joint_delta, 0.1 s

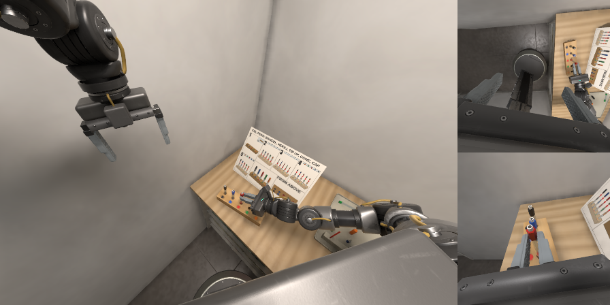R joints 20 51 -76 109 16 -14 41, 455 -176 115, 68 60 -42, 67 -75 0, 15. L joints 138 18 -110 110 -68 46 -163, 430 119 543, -8 -2 -100, 25 -97 0, 110. Torso joints 895. Base. Camera 127 -20 792, 67 -17 -72, -24 -97 0

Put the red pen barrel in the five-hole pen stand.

R497494499486501508499494 L500500500500500500500500
